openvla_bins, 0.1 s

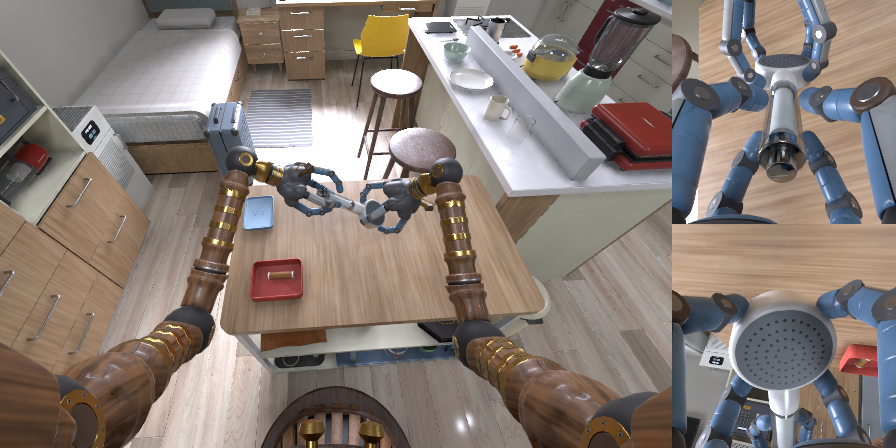R 122 -35 959, -58 34 74, -61 42 -67, 87, tips 0 -55 178, 54 -3 178, 2 52 177, -52 -1 178. L -11 -78 882, 81 28 51, 31 52 -79, 46, tips 0 32 179, 33 0 179, 0 -33 179, -33 0 179. Base. Head 2 53. Camera 860, 0 -60 -80

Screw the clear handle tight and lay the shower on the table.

128 128 128 128 128 128 94 128 128 128 128 128 128 128 128 128 128 128 128 128 128 128 98 117 109 60 128 128 128 128 128 128 128 128 128 128 128 128 128 128 128 128 128
